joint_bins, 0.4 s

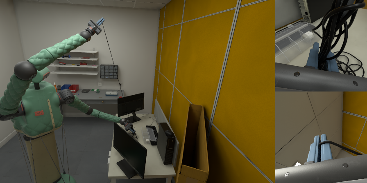R joints 134 -6 -67 74 -13 -24 20, 442 464 1375, 13 74 66, 50 52 -69, 3. L joints 147 141 -145 89 116 -26 -91, 496 869 109, 95 4 -31, -6 -95 -29, 12. Torso joints 827. Camera 1577 -396 1236, -60 73 -33, 76 65 4

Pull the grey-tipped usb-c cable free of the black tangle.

128 128 128 127 128 129 128 0 128 128 128 128 128 128 128 1 128
